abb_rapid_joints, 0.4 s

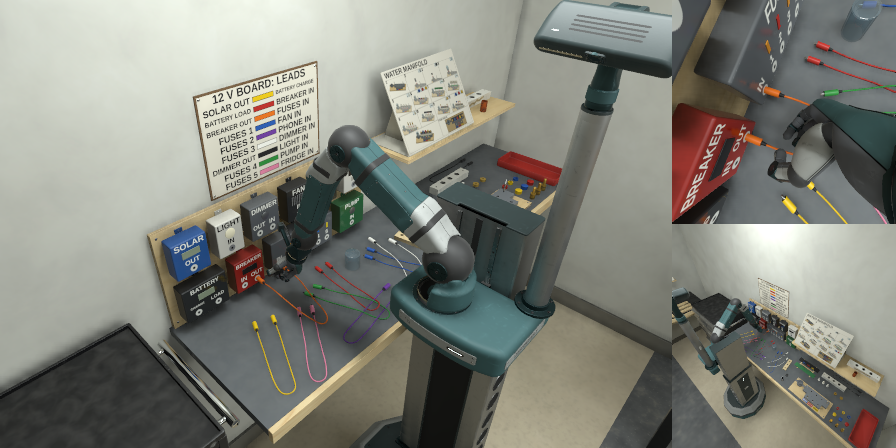R joints 82 48 113 -5 118, 160 -538 934, 61 -50 -61, -71 0 -70, 10, tips 17 29 106, 18 65 108, 6 43 73. Torso joints 777. Base. Camera 842 423 1951, -58 -58 -57, -70 71 0
MoveAbsJ [81.8,47.9,113.3,-5.1,118.3], vmax, fine, tool0;
g_MoveTo 9.8;
Set_thumb [17.0,29.1,106.1];
Set_index [17.5,64.6,107.6];
Set_middle [6.5,43.2,73.4];
Set_torso [777.5];
Set_base [0.0,0.0,0.0];

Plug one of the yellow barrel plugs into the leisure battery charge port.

MoveAbsJ [81.6,47.5,116.6,-12.4,88.7], vmax, fine, tool0;
g_MoveTo 9.6;
Set_thumb [17.1,29.3,106.0];
Set_index [17.4,64.2,107.6];
Set_middle [6.5,43.3,73.6];
